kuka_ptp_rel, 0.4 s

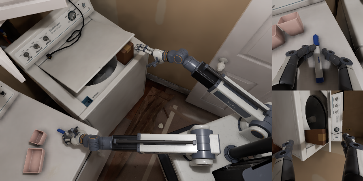R joints -31 96 96 19 -43 -14, 629 242 194, 57 60 -56, 50 29 82, 126, tips 0 -75 146, 12 74 147, -12 74 146. L joints 67 78 110 33 -30 32, 381 798 22, 54 61 -58, 60 -76 -24, 18, tips 0 19 145, 12 -11 144, -12 -21 147. Torso joints 683. Camera 24 518 1270, 36 -14 -92, -34 -94 1

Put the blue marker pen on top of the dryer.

L: PTP_REL {A1 0.04, A2 0.51, A3 -3.1, A4 -0.43, A5 -0.45, A6 0.49}
L: GRIP(27.2)
L: SET_index({index_x 0.0, index_y -1.7, index_z 0.8})
L: SET_middle({middle_x 0.0, middle_y 1.1, middle_z 0.1})
